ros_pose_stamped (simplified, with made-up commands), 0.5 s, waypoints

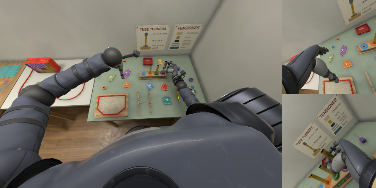R 542 -368 934, 83 55 -12, 55 -84 -1, 6, tips 18 32 106, 19 61 108, 6 45 63, -10 43 56, -22 42 50. L 518 -28 1036, 0 0 -100, -100 0 0, 96, tips 15 12 123, 21 -106 124, 4 -106 125, -13 -107 122, -28 -104 102. Base. Camera 108 -21 1500, 41 -14 -90, -33 -94 0
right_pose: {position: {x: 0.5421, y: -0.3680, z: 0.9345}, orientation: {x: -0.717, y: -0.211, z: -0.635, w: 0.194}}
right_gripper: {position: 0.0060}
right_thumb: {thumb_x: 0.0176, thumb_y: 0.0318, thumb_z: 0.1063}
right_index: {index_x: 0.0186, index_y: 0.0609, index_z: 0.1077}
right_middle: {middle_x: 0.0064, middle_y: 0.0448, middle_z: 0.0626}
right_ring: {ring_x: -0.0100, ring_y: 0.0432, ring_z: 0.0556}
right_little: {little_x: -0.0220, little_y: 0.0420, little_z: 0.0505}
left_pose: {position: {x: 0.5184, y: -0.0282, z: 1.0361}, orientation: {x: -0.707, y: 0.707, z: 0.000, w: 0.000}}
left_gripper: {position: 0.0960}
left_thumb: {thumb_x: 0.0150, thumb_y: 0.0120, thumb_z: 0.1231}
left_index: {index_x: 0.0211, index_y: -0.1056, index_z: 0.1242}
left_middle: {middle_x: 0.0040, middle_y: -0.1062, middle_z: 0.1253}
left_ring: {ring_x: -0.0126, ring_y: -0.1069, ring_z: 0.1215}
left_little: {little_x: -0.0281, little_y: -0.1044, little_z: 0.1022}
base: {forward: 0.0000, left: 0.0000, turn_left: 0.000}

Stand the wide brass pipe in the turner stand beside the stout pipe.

right_pose: {position: {x: 0.5418, y: -0.3679, z: 0.9193}, orientation: {x: -0.714, y: -0.208, z: -0.639, w: 0.197}}
right_gripper: {position: 0.0000}
right_thumb: {thumb_x: 0.0178, thumb_y: 0.0351, thumb_z: 0.1046}
right_index: {index_x: 0.0190, index_y: 0.0564, index_z: 0.1055}
right_middle: {middle_x: 0.0064, middle_y: 0.0448, middle_z: 0.0625}
right_ring: {ring_x: -0.0101, ring_y: 0.0434, ring_z: 0.0556}
right_little: {little_x: -0.0213, little_y: 0.0412, little_z: 0.0511}
